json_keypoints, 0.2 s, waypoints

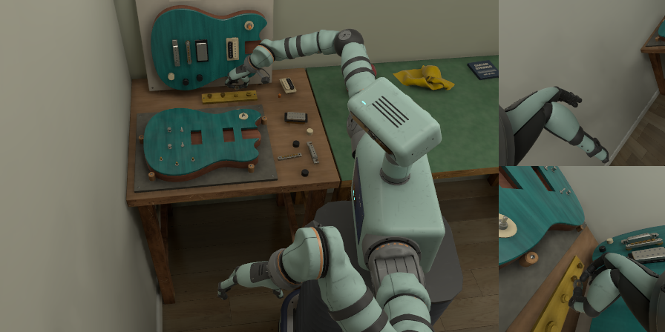R 450 -629 62, 4 -19 -98, 100 8 3, 6, tips 14 25 90, 15 51 92, 5 37 56. L 347 342 415, 0 0 -100, -100 0 0, 81, tips 13 10 103, 18 -89 104, 3 -90 105. Base. Camera 345 726 1223, 2 -65 -76, -100 -6 2
{"right": {"points": [445.2, -606.2, 180.0, 437.1, -630.2, 62.0, 463.4, -628.1, 62.7], "thumb": [14.5, 25.0, 90.4], "index": [15.0, 50.7, 91.8], "middle": [5.4, 37.3, 55.6]}, "left": {"points": [347.5, 342.2, 534.9, 297.1, 342.1, 414.9, 397.7, 342.0, 414.8], "thumb": [12.7, 10.4, 103.3], "index": [17.8, -89.1, 104.3], "middle": [3.4, -89.6, 105.2]}, "base": [0.0, 0.0, 0.000]}

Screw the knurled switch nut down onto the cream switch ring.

{"right": {"points": [438.4, -576.8, 215.7, 433.9, -600.6, 97.8, 453.7, -598.6, 98.3], "thumb": [15.5, 28.5, 88.5], "index": [16.0, 46.1, 89.3], "middle": [5.4, 37.3, 54.0]}, "left": {"points": [347.3, 342.9, 534.7, 296.8, 342.7, 414.8, 397.4, 342.6, 414.7]}}
